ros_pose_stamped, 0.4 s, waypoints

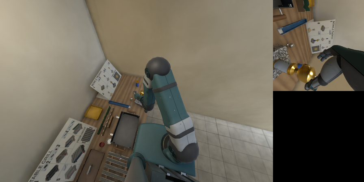R 435 264 250, 74 -10 -67, 13 99 0, 83, tips 15 -3 125, 21 95 126, 4 96 125. Camera 5 191 1026, 51 13 -85, 26 -97 0
pose: {position: {x: 0.4353, y: 0.2638, z: 0.2503}, orientation: {x: 0.060, y: 0.911, z: -0.027, w: 0.406}}
gripper: {position: 0.0834}
thumb: {thumb_x: 0.0153, thumb_y: -0.0026, thumb_z: 0.1247}
index: {index_x: 0.0215, index_y: 0.0954, index_z: 0.1255}
middle: {middle_x: 0.0039, middle_y: 0.0963, middle_z: 0.1251}

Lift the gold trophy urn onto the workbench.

pose: {position: {x: 0.4713, y: 0.2563, z: 0.2174}, orientation: {x: 0.087, y: 0.909, z: -0.039, w: 0.405}}
gripper: {position: 0.0701}
thumb: {thumb_x: 0.0154, thumb_y: 0.0038, thumb_z: 0.1247}
index: {index_x: 0.0214, index_y: 0.0875, index_z: 0.1255}
middle: {middle_x: 0.0039, middle_y: 0.0883, middle_z: 0.1251}
